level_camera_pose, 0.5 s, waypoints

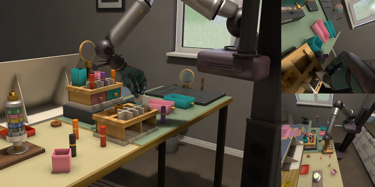R -11 311 1234, 38 90 -22, 50 -1 86, 0, tips 15 39 124, 21 54 125, 4 52 126, -12 47 121, -28 49 109. Base. Camera 452, 0 24 97, 100 -1 0
R497578558538590478550499586000t500500500i500500500m500500500r500500500l500500500 B500500500

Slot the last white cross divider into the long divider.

R497580558540589478551499586000t500515494i499489496m501493497r500499500l500501500
